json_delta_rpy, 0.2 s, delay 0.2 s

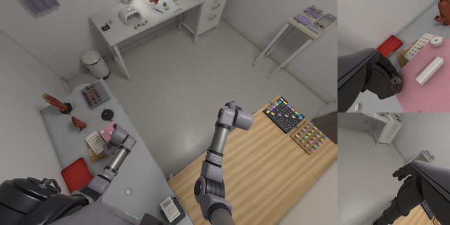R 597 -184 315, 0 0 -100, 100 0 0, 96, tips 15 -12 123, 26 105 124, 5 106 125, -16 106 122, -40 102 103. L 177 403 134, 1 1 -100, 80 -61 0, 15, tips 16 -30 124, 22 -60 125, 5 -61 125, -12 -43 56, -28 -40 51. Base. Camera 212 21 1052, 34 14 -93, 38 -93 0

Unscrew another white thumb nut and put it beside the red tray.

{"left": {"rotation": {"roll": 0.3, "pitch": 0.3, "yaw": 1.5}, "grip": 0.00}}
